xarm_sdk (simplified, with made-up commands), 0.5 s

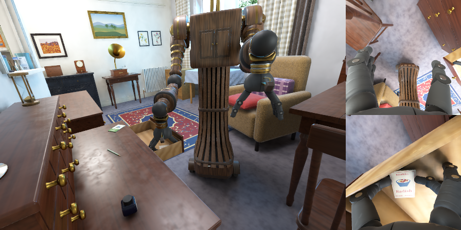R 601 -258 636, 0 -1 -100, 33 -94 1, 47, tips 0 -34 131, 23 87 140, 0 30 131, -23 87 140. L 685 132 882, 0 0 -100, 0 -100 0, 126, tips 0 76 145, 23 -74 147, 0 -74 147, -23 -74 147. Camera 1273 -28 1106, -91 -23 -36, -21 97 -8
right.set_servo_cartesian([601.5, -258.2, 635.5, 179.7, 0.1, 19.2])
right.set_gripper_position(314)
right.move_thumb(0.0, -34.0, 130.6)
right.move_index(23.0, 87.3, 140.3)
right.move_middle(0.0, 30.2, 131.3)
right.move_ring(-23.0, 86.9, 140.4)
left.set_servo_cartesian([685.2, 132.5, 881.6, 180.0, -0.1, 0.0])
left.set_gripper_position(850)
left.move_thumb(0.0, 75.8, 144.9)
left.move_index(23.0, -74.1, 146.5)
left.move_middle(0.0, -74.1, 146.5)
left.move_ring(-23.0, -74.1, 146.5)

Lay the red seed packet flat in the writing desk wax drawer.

right.set_servo_cartesian([602.8, -256.9, 631.0, 180.1, 0.1, 19.7])
right.set_gripper_position(215)
right.move_thumb(0.0, -31.1, 129.7)
right.move_index(23.0, 86.9, 140.5)
right.move_middle(0.0, 25.4, 130.0)
right.move_ring(-23.0, 86.3, 140.8)
left.set_servo_cartesian([686.6, 133.2, 880.6, 180.0, 0.0, 0.1])
